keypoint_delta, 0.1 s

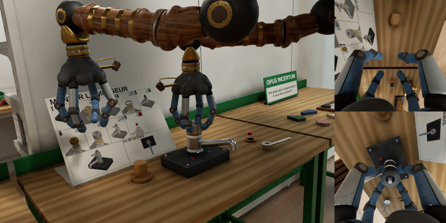R 69 287 949, 0 100 0, 42 0 91, 50, tips 0 -34 178, 34 0 178, 0 35 178, -35 0 178. L -237 209 788, 0 100 0, 99 0 -12, 65, tips 0 43 179, 43 0 178, 0 -42 179, -43 0 179. Base. Camera 427, -2 24 97, 100 7 0

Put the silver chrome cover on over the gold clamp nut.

R500505500506499513494500486t500520490i472503486m500470485r530498485 L500500500496500501505500499t500500500i500500500m500500500r500499500 B500500500
